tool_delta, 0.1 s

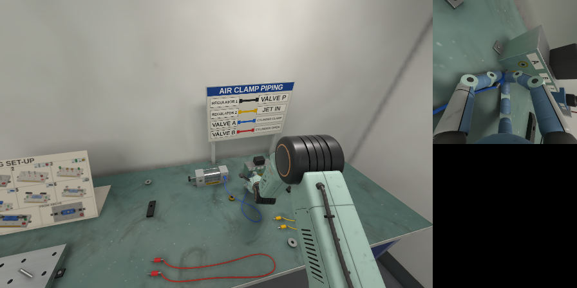R 201 660 640, 4 54 84, 88 -41 22, 8, tips 0 -15 146, 7 4 144, -11 8 146. Base. Head -13 33. Camera 1528, 0 55 83, 100 0 0

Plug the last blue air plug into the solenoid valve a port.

R499500501500500500492t500505498i497499499m504493497 B500500500
